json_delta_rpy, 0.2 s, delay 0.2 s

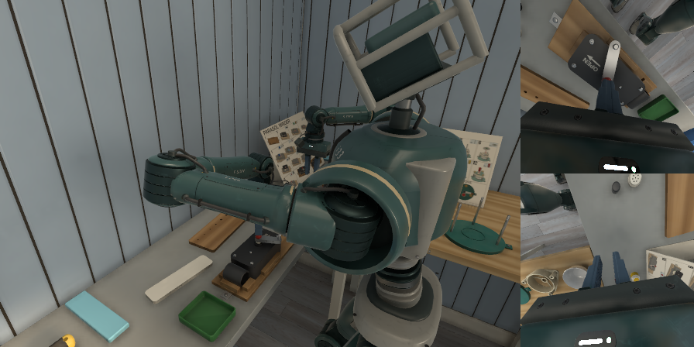R 327 -315 1028, -1 0 -100, 100 0 -1, 21. L 342 20 965, 0 0 -100, -50 87 0, 0. Base. Camera -48 632 1494, 48 -76 -43, -84 -54 1

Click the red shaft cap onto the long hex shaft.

{"left": {"position": {"x": 0.6, "y": 0.4, "z": 0.0}}}
